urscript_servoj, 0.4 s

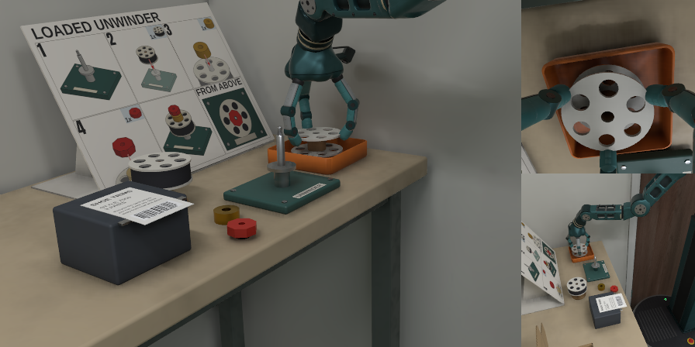R joints 20 29 58 -14 -50 -158, 567 -197 52, -1 0 -100, -80 60 1, 81, tips 0 -48 152, 42 24 152, -43 25 152. Torso joints 825. Base. Camera -101 746 346, 62 -73 -30, -77 -63 -5
servoj([0.3458, 0.5140, 1.0127, -0.2473, -0.8711, -2.7520])
rq_move(116)
set_thumb([0.000, -0.048, 0.152])
set_index([0.042, 0.024, 0.152])
set_middle([-0.043, 0.025, 0.152])
set_torso([0.825])
set_base([0.000, 0.000, 0.0000])

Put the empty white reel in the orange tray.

servoj([0.3454, 0.5234, 0.9477, -0.2627, -0.8123, -2.7318])
rq_move(142)
set_thumb([0.000, -0.037, 0.151])
set_index([0.032, 0.014, 0.150])
set_middle([-0.033, 0.014, 0.150])
